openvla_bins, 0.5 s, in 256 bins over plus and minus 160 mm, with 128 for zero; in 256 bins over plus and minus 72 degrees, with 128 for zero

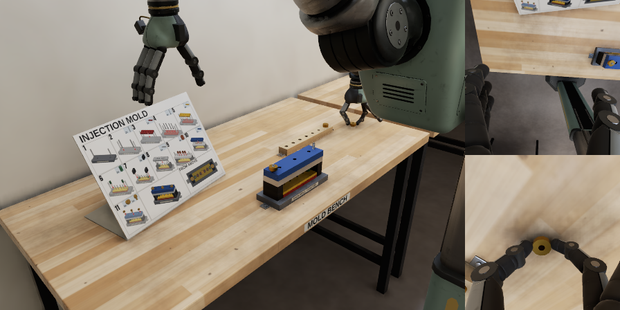R 505 -141 1655, 3 90 44, 100 -3 -1, 22, tips 0 -22 145, 23 102 129, 0 18 147, -23 103 129. L -127 -144 839, 4 89 45, 72 -33 60, 126, tips 0 76 145, 23 -74 147, 0 -74 147, -23 -74 147. Base. Camera 655, -4 -89 -45

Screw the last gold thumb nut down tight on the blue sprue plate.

128 128 128 128 128 128 9 128 134 125 128 120 135 128 120 124 128 120 135 128 128 128 128 128 128 255 128 128 128 128 128 128 128 128 128 128 128 128 128 128 128
